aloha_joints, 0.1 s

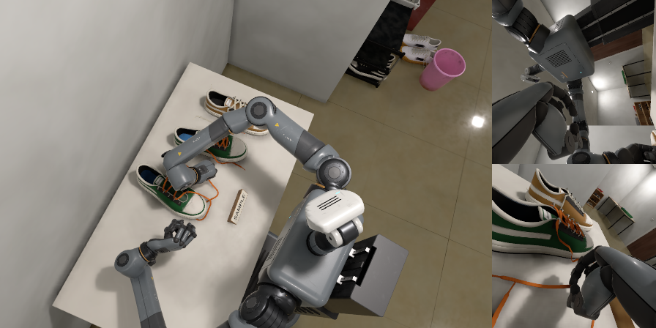R joints 83 36 -98 79 -92 101 -8, 477 -119 50, 0 -1 -100, -37 -93 1, 0, tips 17 39 108, 24 51 110, 6 44 68, -13 40 60. L joints 32 64 -62 94 -7 87 -1, 413 91 208, 9 -99 -7, 86 11 -50, 3, tips 17 -32 107, 25 -61 109, 6 -44 75, -13 -40 67. Torso joints 658. Base. Camera 238 274 1452, 8 -35 -93, -86 -50 11
[0.553, 1.114, -1.080, 1.643, -0.122, 1.520, -0.011, 0.03, 0.017, -0.032, 0.107, 0.025, -0.061, 0.109, 0.006, -0.044, 0.075, -0.013, -0.040, 0.067, 1.441, 0.622, -1.708, 1.384, -1.604, 1.759, -0.148, 0.00, 0.017, 0.039, 0.108, 0.024, 0.051, 0.110, 0.006, 0.044, 0.068, -0.013, 0.040, 0.060, 0.658, 0.000, 0.000, 0.000]

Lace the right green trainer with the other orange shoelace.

[0.553, 1.115, -1.080, 1.644, -0.122, 1.519, -0.011, 0.04, 0.017, -0.032, 0.108, 0.025, -0.061, 0.109, 0.006, -0.044, 0.075, -0.013, -0.040, 0.066, 1.439, 0.633, -1.706, 1.394, -1.603, 1.753, -0.150, 0.00, 0.019, 0.046, 0.104, 0.024, 0.044, 0.105, 0.006, 0.044, 0.065, -0.013, 0.041, 0.057, 0.658, 0.000, 0.000, 0.000]
